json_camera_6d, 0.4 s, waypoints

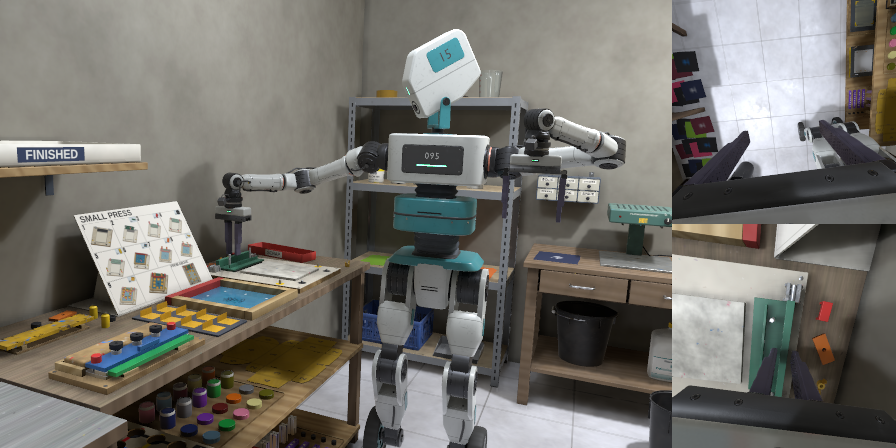R -378 101 2039, -2 99 16, -90 -9 42, 26. L 537 -23 1522, -3 99 15, -93 -8 35, 128. Base. Camera 1275, 3 -99 -15
{"right": {"position": [-0.378, 0.101, 2.039], "rotation": [-0.433, 0.136, -0.891, -0.901, -0.092, 0.424], "gripper": 0.026}, "left": {"position": [0.537, -0.023, 1.522], "rotation": [-0.363, 0.133, -0.922, -0.931, -0.082, 0.355], "gripper": 0.128}, "base": [0.000, 0.000, 0.000]}

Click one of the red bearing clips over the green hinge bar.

{"right": {"position": [-0.400, 0.074, 2.020], "rotation": [-0.754, 0.052, -0.655, -0.648, -0.222, 0.728], "gripper": 0.053}, "left": {"position": [0.537, -0.023, 1.522], "rotation": [-0.363, 0.133, -0.922, -0.931, -0.083, 0.355], "gripper": 0.128}, "base": [0.000, 0.000, 0.000]}
